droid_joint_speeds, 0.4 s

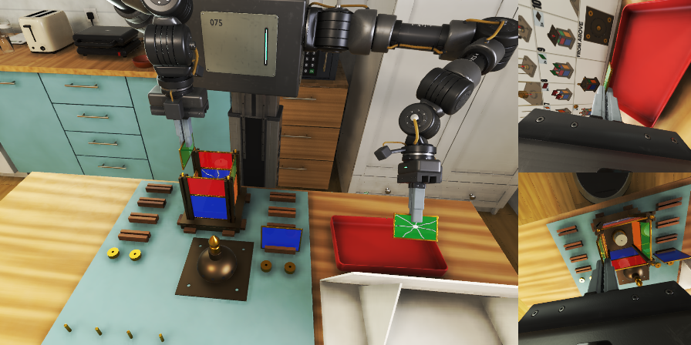R joints 122 7 -109 106 -66 26 5, 463 -47 232, 0 0 -100, -9 100 0, 2. L joints 109 83 -122 127 -45 -35 35, 495 475 123, 67 6 -74, -74 -5 -67, 2. Torso joints 780. Base. Camera 1005 224 610, -77 -14 -63, -19 98 1

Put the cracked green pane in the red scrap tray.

[0.00, 0.00, 0.01, 0.01, 0.00, 0.00, 0.01, 1.00, -0.24, 0.06, -0.09, -0.12, 0.48, -0.03, -0.33, 1.00, 0.000, 0.000, 0.000, 0.000]
